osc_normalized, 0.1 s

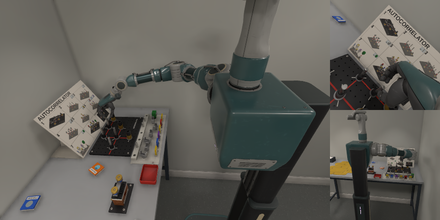R 648 -375 122, 9 4 -100, 96 25 9, 27, tips 15 25 124, 24 67 125, 7 67 125, -10 41 60, -22 39 54. Base. Camera 207 386 698, 10 -81 -57, -99 -9 -5

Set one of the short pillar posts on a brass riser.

[-0.117, 0.086, 0.011, -0.007, 0.009, 0.001, 0.46, 0.000, 0.000, 0.000, 0.000, 0.000, 0.000, 0.000, 0.000, 0.000, 0.000, 0.000, 0.000, 0.000, 0.000, 0.000, 0.000, 0.000, 0.000]
